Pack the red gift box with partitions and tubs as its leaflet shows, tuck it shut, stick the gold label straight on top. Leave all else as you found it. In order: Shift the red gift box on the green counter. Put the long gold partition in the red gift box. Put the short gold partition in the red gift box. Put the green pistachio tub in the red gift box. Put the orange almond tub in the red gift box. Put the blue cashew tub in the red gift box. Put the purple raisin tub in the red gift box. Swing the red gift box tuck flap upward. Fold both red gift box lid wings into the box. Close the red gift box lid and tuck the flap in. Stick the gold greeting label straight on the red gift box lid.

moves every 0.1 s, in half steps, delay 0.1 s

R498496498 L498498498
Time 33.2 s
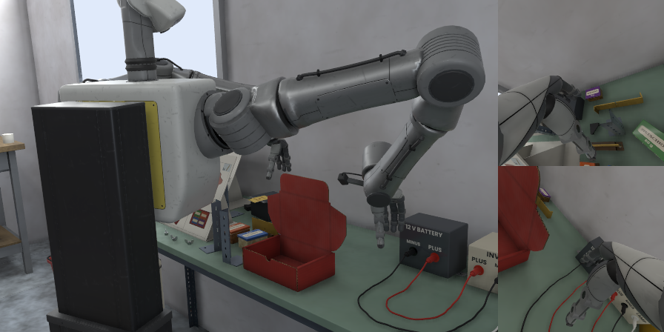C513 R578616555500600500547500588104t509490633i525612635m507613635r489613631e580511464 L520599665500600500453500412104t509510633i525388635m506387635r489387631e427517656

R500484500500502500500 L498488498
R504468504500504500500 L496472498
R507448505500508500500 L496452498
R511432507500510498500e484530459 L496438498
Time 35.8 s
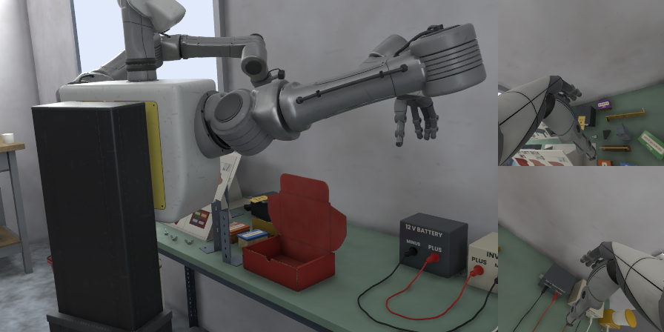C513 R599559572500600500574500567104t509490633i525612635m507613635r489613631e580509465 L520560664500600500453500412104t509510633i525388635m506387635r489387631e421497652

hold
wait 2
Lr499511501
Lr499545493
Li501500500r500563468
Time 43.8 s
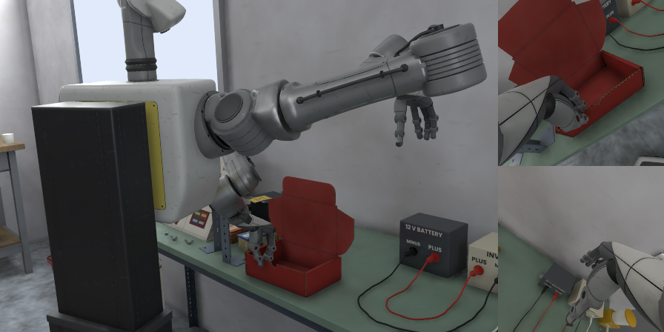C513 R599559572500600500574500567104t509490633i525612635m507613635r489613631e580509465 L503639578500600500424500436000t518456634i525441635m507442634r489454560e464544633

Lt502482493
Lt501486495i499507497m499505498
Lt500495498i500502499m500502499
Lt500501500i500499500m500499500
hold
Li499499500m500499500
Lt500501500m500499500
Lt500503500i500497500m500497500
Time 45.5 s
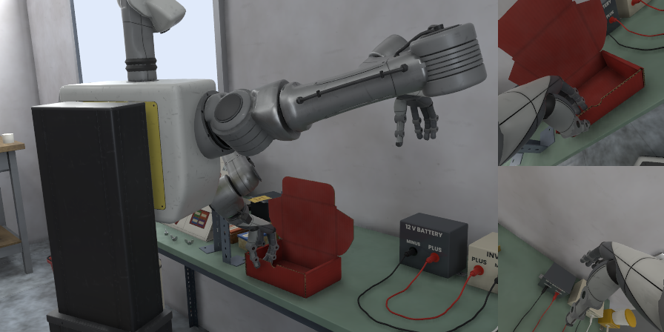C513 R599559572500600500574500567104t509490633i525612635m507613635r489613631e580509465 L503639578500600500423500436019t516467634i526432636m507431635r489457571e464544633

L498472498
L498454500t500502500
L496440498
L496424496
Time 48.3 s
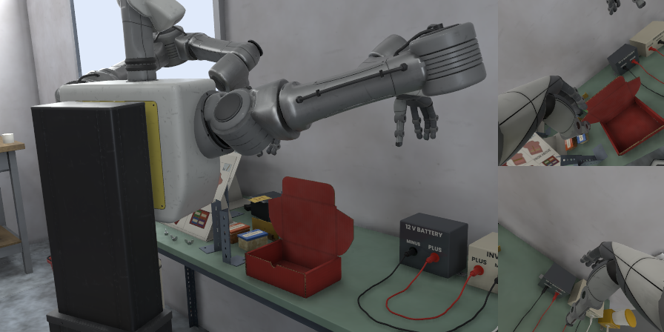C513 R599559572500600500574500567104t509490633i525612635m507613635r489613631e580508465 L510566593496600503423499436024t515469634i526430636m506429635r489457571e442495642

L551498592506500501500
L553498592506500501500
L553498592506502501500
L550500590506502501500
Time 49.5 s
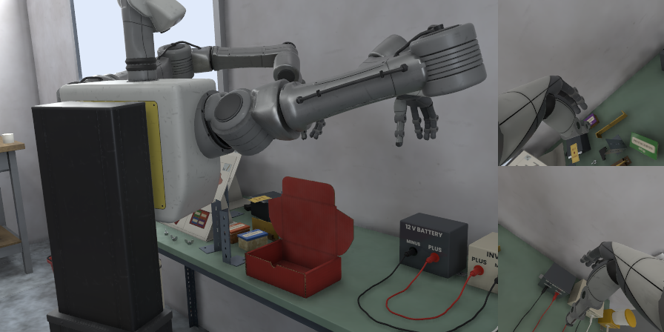C513 R599559572500600500574500567104t509490633i525612635m507613635r489613631e580509465 L546567653488598514421499438024t515469634i526430636m506429635r489457571e445507645

L529498550504500500500
L519498532
L510498519504500500500
L505498508
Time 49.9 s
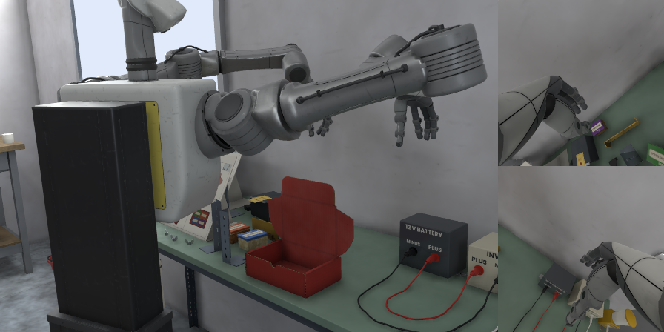C513 R599559572500600500574500567104t509490633i525612635m507613635r489613631e580509465 L552567663487598515422499438024t515469634i526430636m506429635r489457571e450511642

hold
hold
hold
L496518500
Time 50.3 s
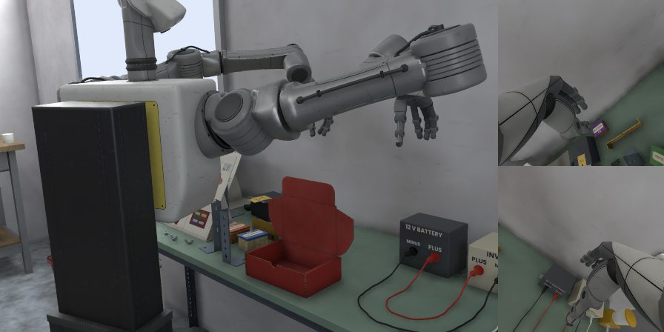C513 R599559572500600500574500567104t509490633i525612635m507613635r489613631e580509465 L553567664487598516421499438024t515469634i526430636m506429635r489457571e452511642

L496542500
L498564498
L498580498
L498592498
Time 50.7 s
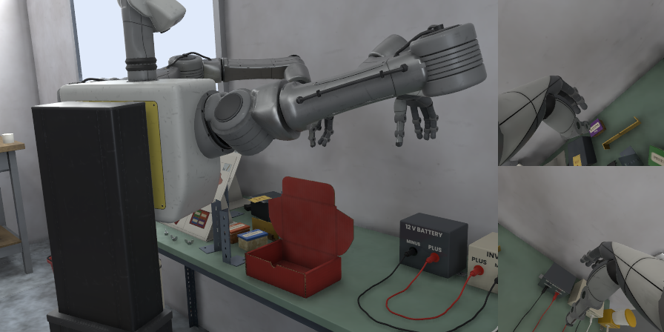C513 R599559572500600500574500567104t509490633i525612635m507613635r489613631e580509465 L553578664487598516422500438024t515469634i526430636m506429635r489457571e452515642

L498602498
L498606500
L498606500e511574493
L496600498
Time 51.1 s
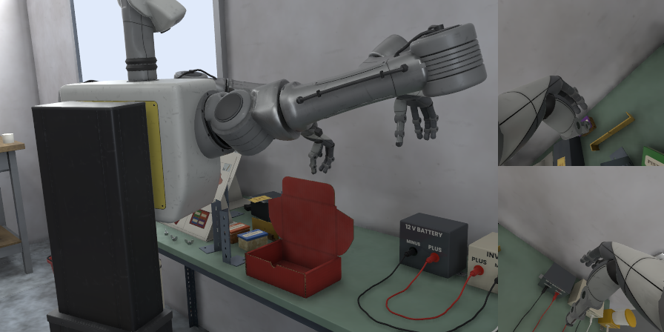C513 R599559572500600500574500567104t509490633i525612635m507613635r489613631e580509465 L553601664486598516421499438024t515469634i526430636m506429635r489457571e454527642

L496592498
L498576500
L498560498
L496542498
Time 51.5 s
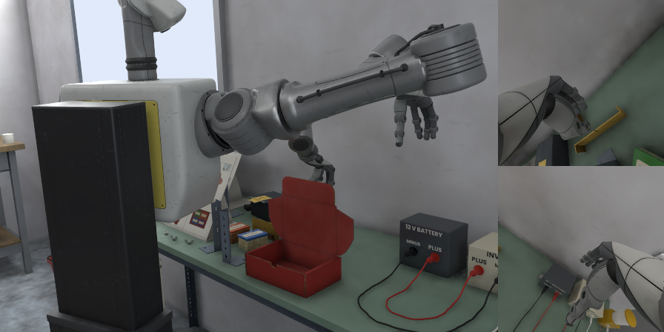C513 R599559572500600500574500567104t509490633i525612635m507613635r489613631e580508465 L553620664486598516422499438024t515469634i526430636m506429635r489457571e457540640

L496526498
hold
L498500498
hold
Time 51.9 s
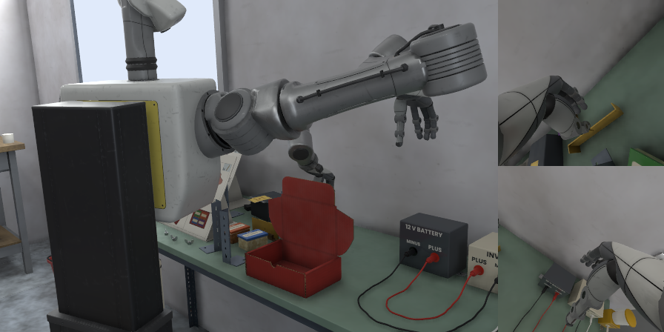C513 R599559572500600500574500567104t509490633i525612635m507613635r489613631e580508465 L553625664487598516421500438024t515469634i526430636m506429635r489457571e457544638

hold
hold
hold
L496496498
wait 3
L496514498
L496532496
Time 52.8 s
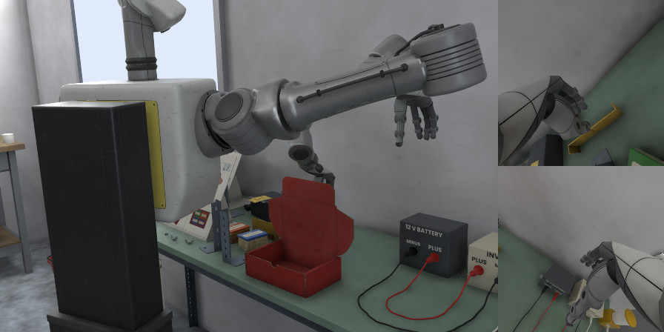C513 R599559572500600500574500567104t509490633i525612635m507613635r489613631e580508465 L553625664487598516421500438024t515469634i526430636m506429635r489457571e457544639

L496550496
L494560497
L494556497
L496548496
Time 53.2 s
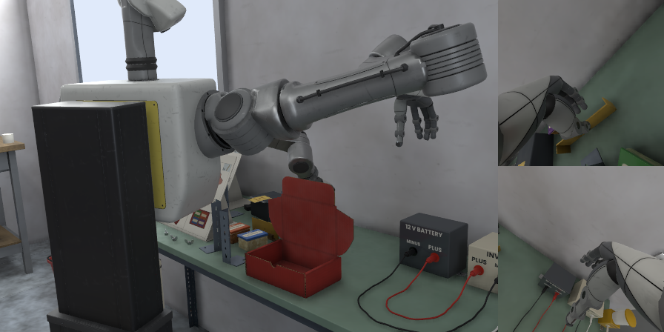C513 R599559572500600500574500567104t509490633i525612635m507613635r489613631e580508465 L553637664486598516421499438024t515469634i526430636m506429635r489457571e459551636

L496532500
L496520498
hold
L498500498
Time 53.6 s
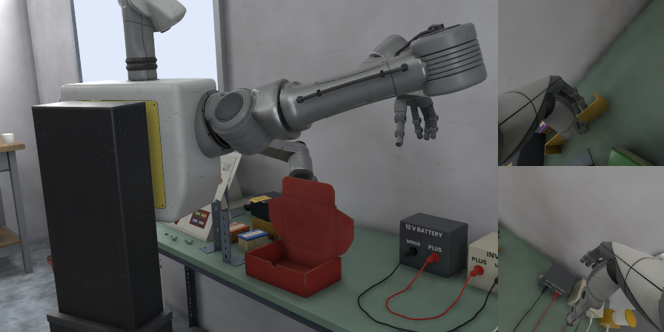C513 R599559572500600500574500567104t509490633i525612635m507613635r489613631e580508465 L553644664487598516421499438024t515469634i526430636m506429635r489457571e460556633

hold
hold
Lt500498500i500502500m500501500
Lt501495500i500505500m500504500
Li500505500
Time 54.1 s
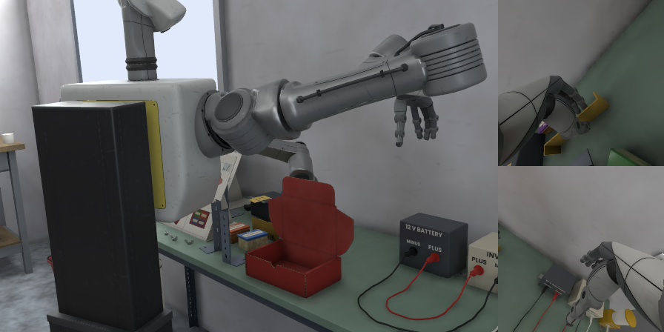C513 R599559572500600500574500567104t509490633i525612635m507613635r489613631e580508465 L553644664487598516421500438022t515468634i526431636m506430635r489457571e460556632

Lt501496500i500506500m500504500
Lt501497501i500506500m500504501
Lt501497500i500506499m500504500
Lt501496500i500506500m500505500
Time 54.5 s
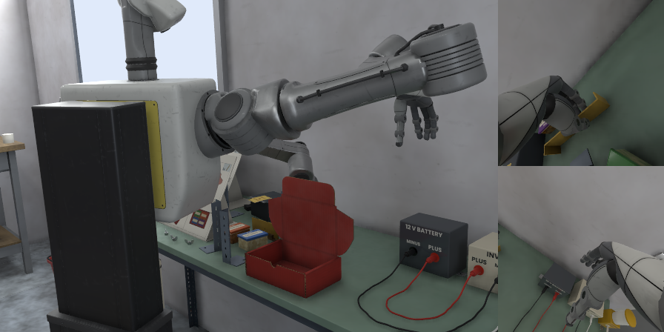C513 R599559572500600500574500567104t509490633i525612635m507613635r489613631e580508465 L553644664487598516421500438010t516463635i526438636m506435636r489457571e460556632

Lt501495500i500505500m500505500
Li500504500m501505500
Lt501495500i500502500m500505500
Lt500498499i499502499m500500499
